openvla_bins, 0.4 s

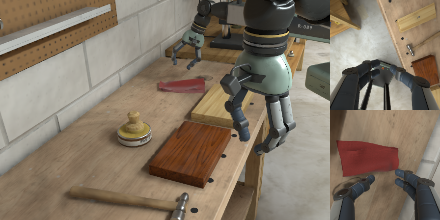R 73 -195 1457, -37 81 45, -93 -34 -15, 44, tips 0 -31 145, 12 30 147, -12 30 147. L 143 45 557, 3 88 48, -62 -36 70, 21, tips 0 20 145, 12 -18 146, -12 -18 146. Camera 615, -5 -88 -47

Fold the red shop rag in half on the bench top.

129 128 128 128 127 127 89 128 128 128 128 128 128 128 128 128 128 128 128 128 128 128 42 128 128 128 128 128 128 128 128 128
